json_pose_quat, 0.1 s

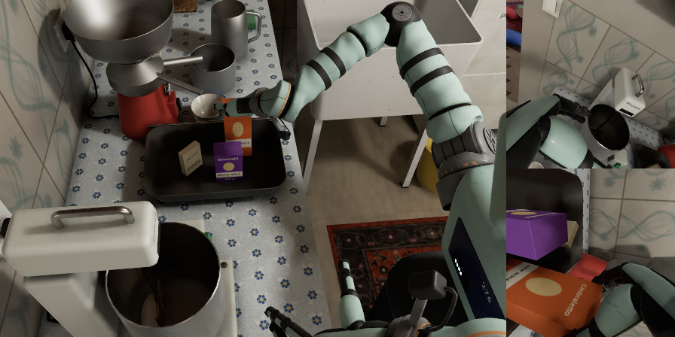R 492 -520 174, 1 -74 -67, 100 1 0, 64, tips 12 2 106, 18 79 106, 3 79 105. L 443 84 463, 20 -89 -40, -85 -37 39, 81, tips 13 10 103, 18 -89 104, 3 -89 105. Camera 525 281 950, -6 -62 -79, -100 9 0
{"right": {"position": [0.492, -0.520, 0.174], "rotation": [0.287, 0.644, 0.650, -0.284], "gripper": 0.064, "thumb": [0.012, 0.002, 0.106], "index": [0.018, 0.079, 0.106], "middle": [0.003, 0.079, 0.105]}, "left": {"position": [0.443, 0.084, 0.463], "rotation": [0.426, 0.752, -0.368, 0.342], "gripper": 0.081, "thumb": [0.013, 0.010, 0.103], "index": [0.018, -0.089, 0.104], "middle": [0.003, -0.089, 0.105]}}

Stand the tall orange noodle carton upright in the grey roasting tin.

{"right": {"position": [0.492, -0.521, 0.172], "rotation": [0.286, 0.644, 0.650, -0.285], "gripper": 0.050, "thumb": [0.012, 0.021, 0.106], "index": [0.017, 0.065, 0.107], "middle": [0.003, 0.070, 0.105]}, "left": {"rotation": [0.426, 0.752, -0.369, 0.342]}}
